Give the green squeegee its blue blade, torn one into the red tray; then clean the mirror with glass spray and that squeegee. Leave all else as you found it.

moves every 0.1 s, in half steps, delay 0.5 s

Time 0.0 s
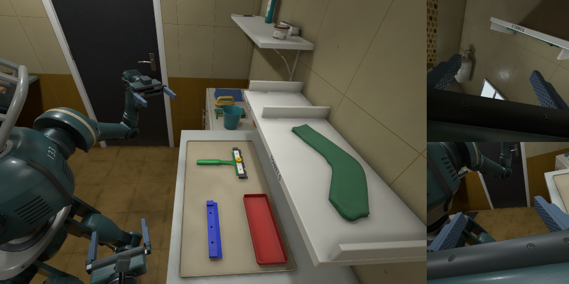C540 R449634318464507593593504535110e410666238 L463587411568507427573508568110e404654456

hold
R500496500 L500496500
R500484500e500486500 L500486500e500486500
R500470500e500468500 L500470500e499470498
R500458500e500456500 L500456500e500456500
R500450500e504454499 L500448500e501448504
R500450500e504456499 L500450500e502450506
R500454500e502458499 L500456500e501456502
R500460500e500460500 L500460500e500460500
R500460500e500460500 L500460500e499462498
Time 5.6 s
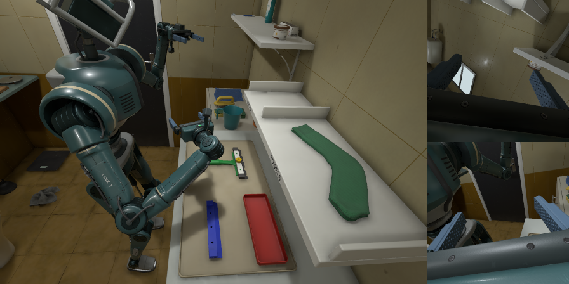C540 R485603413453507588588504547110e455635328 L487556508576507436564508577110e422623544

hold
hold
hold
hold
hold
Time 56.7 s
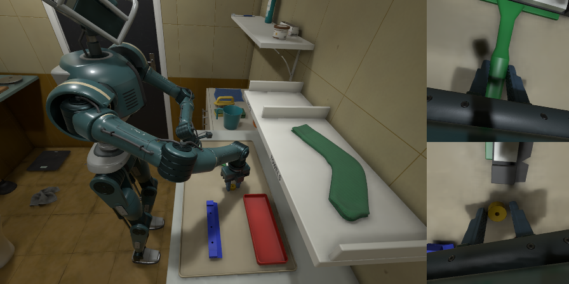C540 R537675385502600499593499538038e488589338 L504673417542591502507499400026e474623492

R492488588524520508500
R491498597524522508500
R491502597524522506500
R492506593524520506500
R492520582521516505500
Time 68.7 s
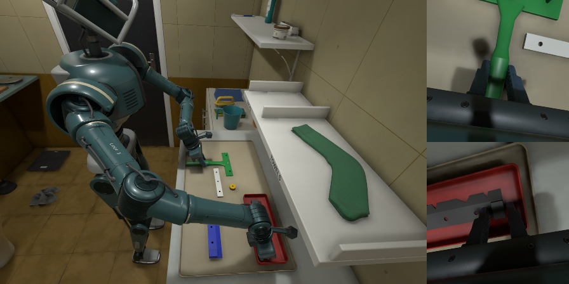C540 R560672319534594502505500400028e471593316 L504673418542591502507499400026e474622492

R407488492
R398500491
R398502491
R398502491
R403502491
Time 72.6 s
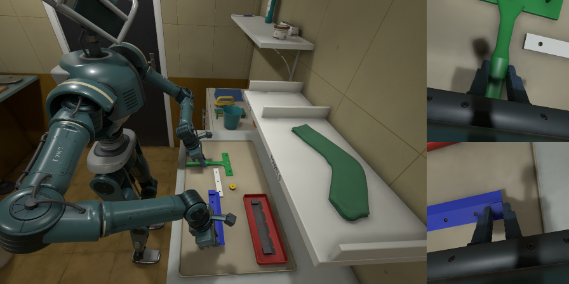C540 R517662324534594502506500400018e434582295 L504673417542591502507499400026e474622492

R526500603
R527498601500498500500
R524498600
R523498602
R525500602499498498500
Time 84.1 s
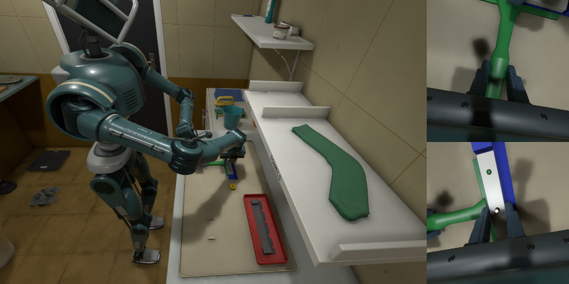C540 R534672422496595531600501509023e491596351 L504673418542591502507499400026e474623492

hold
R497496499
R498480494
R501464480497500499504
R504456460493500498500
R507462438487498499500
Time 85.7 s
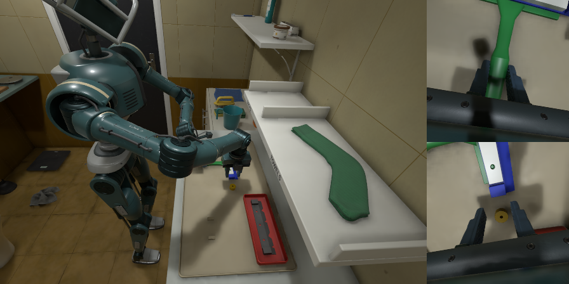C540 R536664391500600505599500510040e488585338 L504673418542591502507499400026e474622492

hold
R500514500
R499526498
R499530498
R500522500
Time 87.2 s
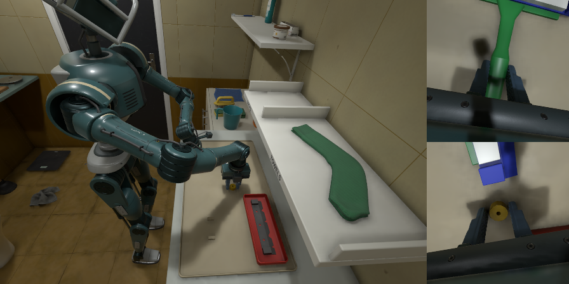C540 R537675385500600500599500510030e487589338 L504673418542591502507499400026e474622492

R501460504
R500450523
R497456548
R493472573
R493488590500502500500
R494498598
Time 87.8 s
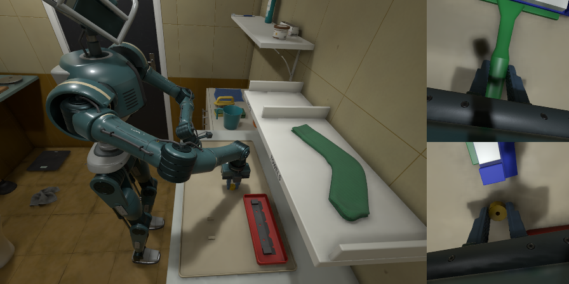C540 R537674385500600500599500510027e487589338 L504673418542591502507499400026e474622492

R494500598
R494500586
R493502573
R496508551
R498514529
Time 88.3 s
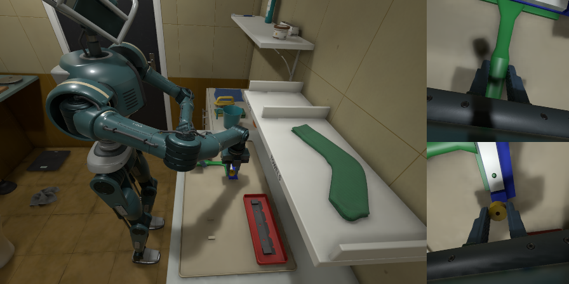C540 R536664400500600500600500510027e491585345 L504673417542591502507499400026e474622492

R500512511
hold
hold
hold
R500500500
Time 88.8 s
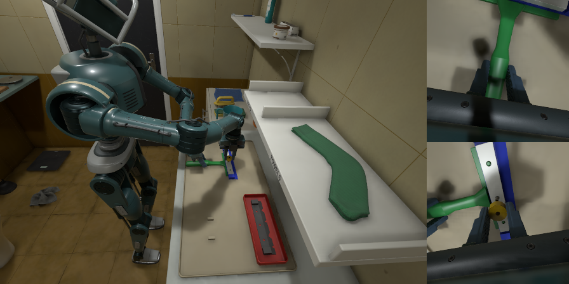C540 R534665421500600500600500509027e494587362 L504673418542591502507499400026e474622492

R500504500
R501506502
hold
R500502500499522498500
R499502498499560498500
R500502500500588500500
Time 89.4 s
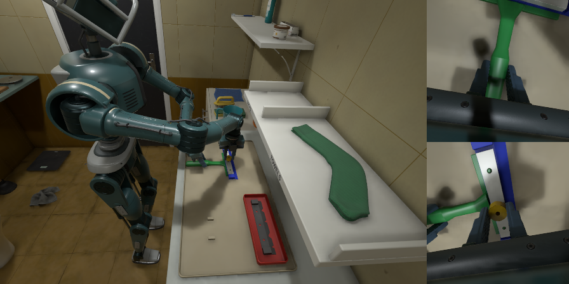C540 R534667422500600500600500509027e494588363 L504673418542591502507499400026e474622492

R500502500500596500500
R500502500500596500500
R500502500500596500500
R500502500500598500500
R500502500499596498500
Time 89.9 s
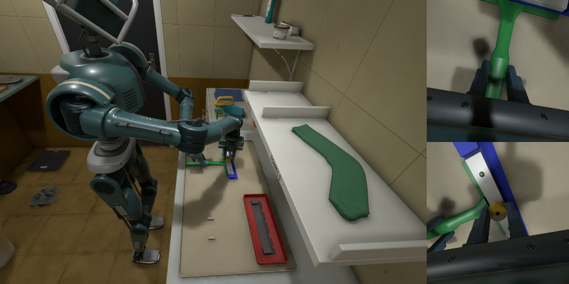C540 R534668423500600500598500481027e494589364 L504673418542591502507499400026e474622492

R500502500499598498500
R500502500500596500500
R500502500500598500500
R500504500500596500500
R500504500500598500500
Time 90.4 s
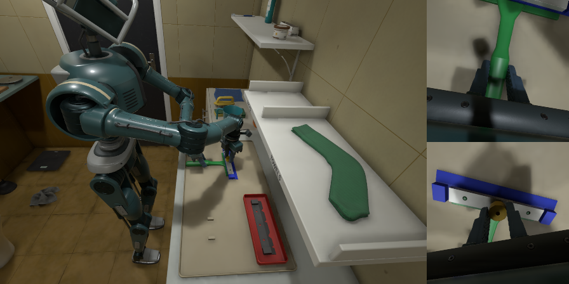C540 R534668423500600500547500411027e494590364 L504673418542591502507499400026e474622492

R500504500500598500500
R500506500499598498500
R500506500499598498500
R500506500500596500500
R500506500500596500500
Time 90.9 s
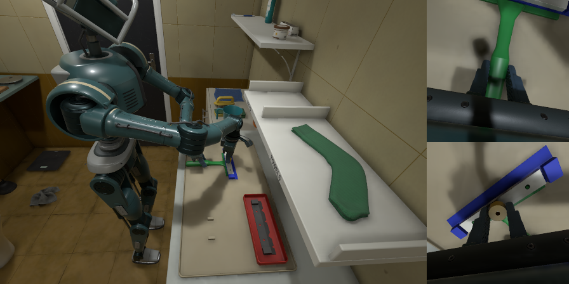C540 R534669423500600500461500408027e494591364 L504673418542591502507499400026e474622492

R500508500500598500500
R500508500500596500500
R500506500500568500500
R500506500500530500500
hold
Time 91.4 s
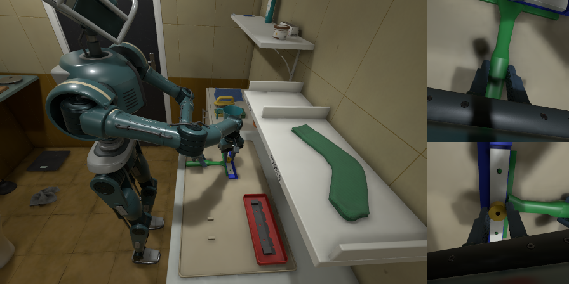C540 R534670423500600500404500473027e494592364 L504673417542591502507499400026e474622492

hold
R500500500500500500500 L500498500
hold
hold
hold
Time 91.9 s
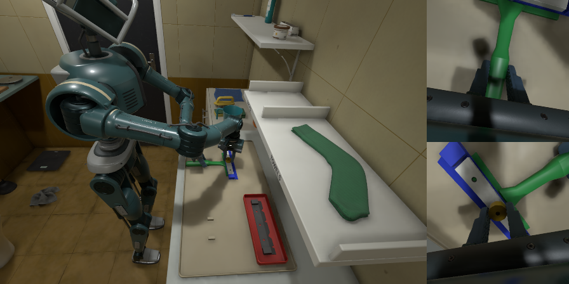C540 R534670423500600500405500531027e494592364 L504673417542591502507499400026e474622492

hold
R500500500500500500510
hold
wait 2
R500500500500474500500
R500504500500428500500
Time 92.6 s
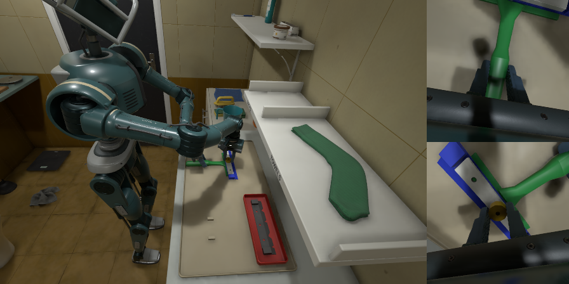C540 R534670423500600500405500531027e494592364 L504673417542591502507499400026e474622492

R500504500500398500500
R500504500500388500500
R500500500500388500500
R500500500500386500500
R500500500500386500500
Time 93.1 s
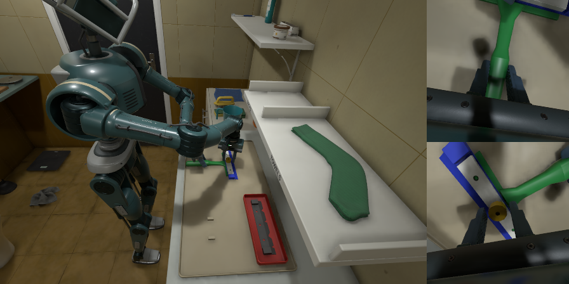C540 R534670423500600500402500518037e494592364 L504672417542591502507499400026e474622492

R500500500501386502500
R500500500501386502500
R500500500500388500500
R500500500500388500500
R502498499500386500500
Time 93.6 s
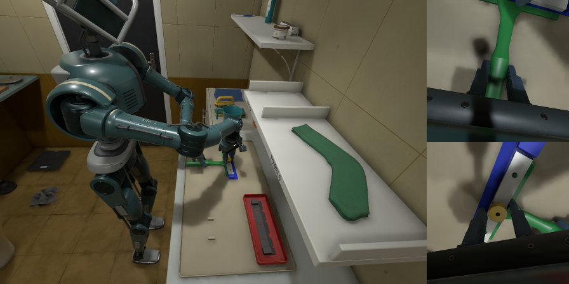C540 R534670423500600500434500425037e494592364 L504672417542591502507499400026e474622492

R500500500500386500500
R500500500501388502500
R500500500501386502500
R500500500500386500500
R500500500500386500500
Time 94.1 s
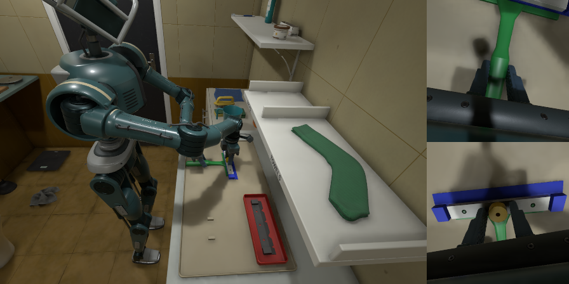C540 R534670423500600500532500405037e494592364 L504672417542591502507499400026e474622492

R500500500500386500500
R500500500501388502500
R500500500501388502500
R500500500500388500500
R498500501500386500500
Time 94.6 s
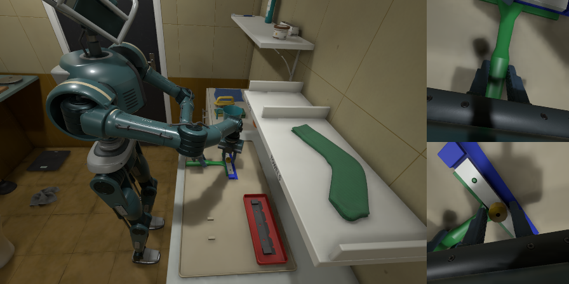C540 R534670423500600500598500480037e494592364 L504672417542591502507499400026e474622492

R500500500500386500500
R500500500500386500500
R500500500500386500500
R499500498498388501500
R499500498498388501500
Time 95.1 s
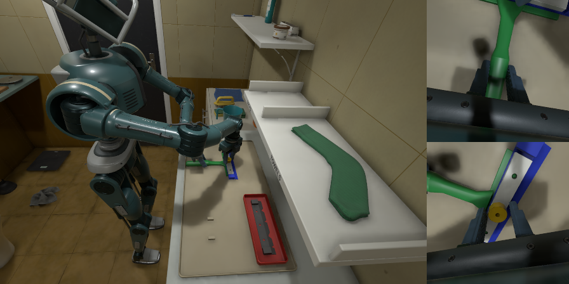C540 R534670423500600500567500574037e494592364 L504672417542591502507499400026e474622492

R500500500501388502500
R500500500501410502500
R500500500500454500500
hold
hold
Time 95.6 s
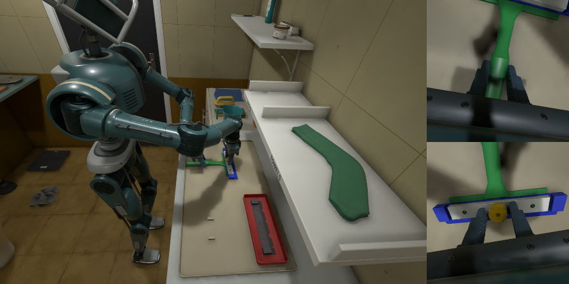C540 R534670422500600500469500595037e494592364 L504672417542591502507499400026e474622492

R500500500500502500463
hold
R500500500500500500500
hold
R500500500500524500500
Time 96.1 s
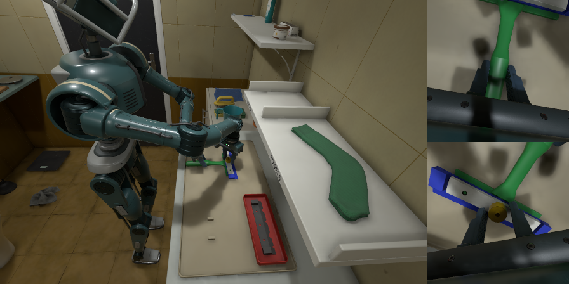C540 R534670423500600500427500568037e494592364 L504672417542591502507499400026e474622492

R500500500500570500500e501494502
R500500500500602500500
R500500500500612500500
R500500500500612500500
R500500500500612500500
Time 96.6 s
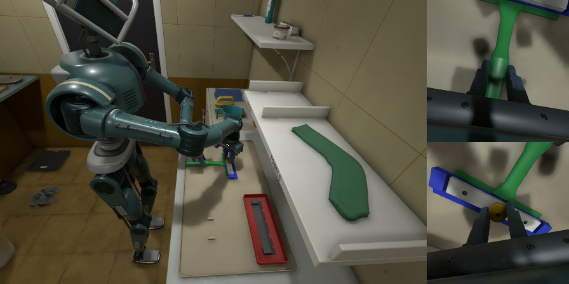C540 R534670423500600500428500569027e494592364 L504672417542591502507499400026e474622492

R500500500499614498500
R500500500499614498500
R500500500499614498500
R500500500499614498500
R500500500499616498500
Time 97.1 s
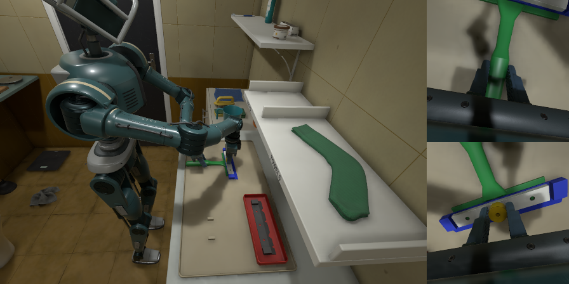C540 R534670423500600500512500599027e494591364 L504672417542591502507499400026e474622492

R500500500499616498500e500494500
R500500500499612498500
R500500500499612498500
R500500500499612498500
R500500500499612498500
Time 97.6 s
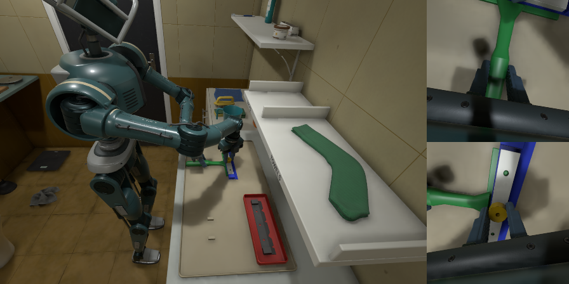C540 R534670423500600500592500539027e494592364 L504673417542591502507499400026e474622492

R500500500499614498500
R500500500499616498500
R500500500497614499500
R500500500497612499500
R500500500499612498500e503494503
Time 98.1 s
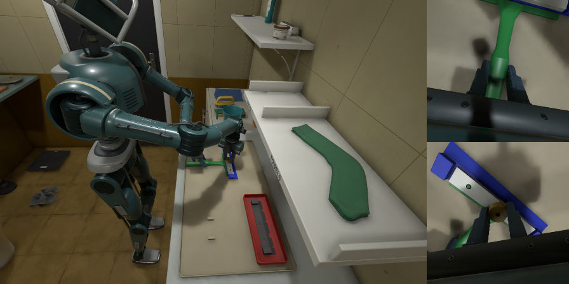C540 R534670423500600500580501440027e494592364 L504673417542591502507499400026e474622492

R500500500499614498500
R500500500498614501500
R500500500498614501500
R500500500497614499500
R500500500497614499500
